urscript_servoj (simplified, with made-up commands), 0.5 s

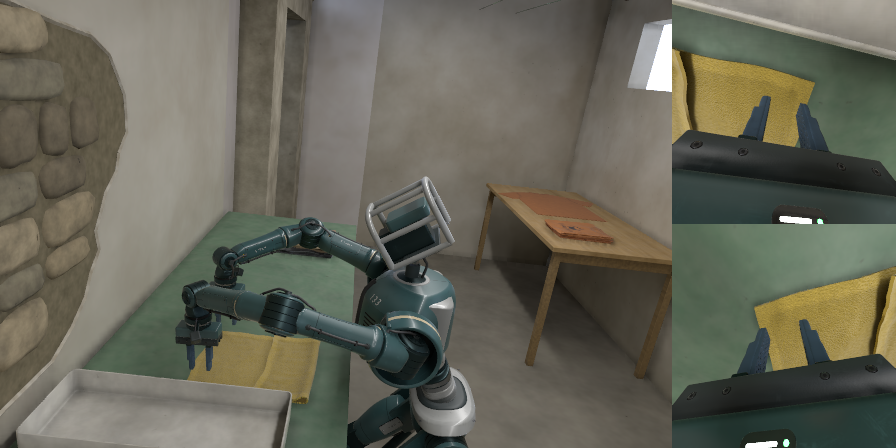R joints 108 17 -117 64 -63 81 -49, 564 -117 64, -5 0 -100, -100 0 5, 39. L joints 112 15 -125 64 -56 78 128, 566 127 64, -5 0 -100, 100 1 -5, 35. Torso joints 260. Base. Camera 210 1239 866, 3 -95 -31, -99 -6 10
right: servoj([1.8844, 0.2891, -2.0369, 1.1251, -1.0946, 1.4171, -0.8521])
right: rq_move(164)
left: servoj([1.9469, 0.2606, -2.1784, 1.1114, -0.9743, 1.3651, 2.2338])
left: rq_move(175)
set_torso([0.260])
set_base([0.000, 0.000, 0.0000])

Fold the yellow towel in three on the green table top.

right: servoj([1.7962, 0.2144, -2.0348, 0.9418, -1.1078, 1.4187, -0.9494])
right: rq_move(129)
left: servoj([1.8478, 0.1886, -2.1789, 0.9189, -0.9850, 1.3733, 2.1467])
left: rq_move(129)
